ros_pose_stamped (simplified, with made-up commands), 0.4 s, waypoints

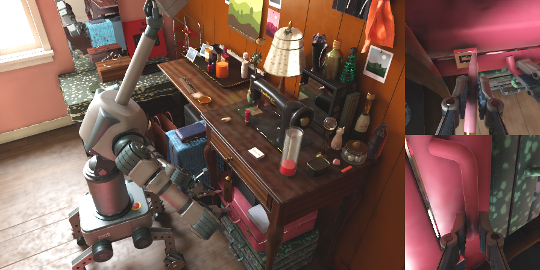R 528 -173 293, 82 23 -52, -53 -2 -84, 13. L 487 -69 357, 74 -9 -67, -12 -99 0, 12. Base. Camera 72 -1133 1619, 26 74 -62, 93 -35 -3
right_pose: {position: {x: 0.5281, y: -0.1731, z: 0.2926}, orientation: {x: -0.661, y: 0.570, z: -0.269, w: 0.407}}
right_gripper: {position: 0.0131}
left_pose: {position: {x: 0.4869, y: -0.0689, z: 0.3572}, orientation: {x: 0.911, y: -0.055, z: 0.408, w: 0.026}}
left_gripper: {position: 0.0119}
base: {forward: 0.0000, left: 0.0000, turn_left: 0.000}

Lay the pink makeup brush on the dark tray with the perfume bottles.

right_pose: {position: {x: 0.5253, y: -0.1730, z: 0.2894}, orientation: {x: -0.666, y: 0.575, z: -0.261, w: 0.398}}
right_gripper: {position: 0.0312}
left_pose: {position: {x: 0.4684, y: -0.0659, z: 0.3604}, orientation: {x: 0.908, y: -0.053, z: 0.416, w: 0.024}}
left_gripper: {position: 0.0000}
base: {forward: 0.0001, left: 0.0001, turn_left: 0.000}
